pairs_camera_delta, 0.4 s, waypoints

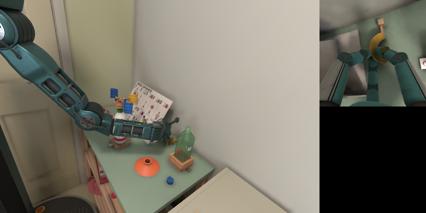R 45 181 895, 28 56 78, -9 83 -56, 3, tips 0 -9 153, 10 6 154, -8 5 154. Base. Camera 587, 11 -90 -43

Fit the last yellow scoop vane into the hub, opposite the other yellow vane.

position x=+0 y=-3 z=-2 grip=+14 thumb thumb_x=+0 thumb_y=+20 thumb_z=-13 index index_x=-27 index_y=-15 index_z=-22 middle middle_x=+26 middle_y=-15 middle_z=-21 | base forward=+0 left=+0 turn_left=+0.0
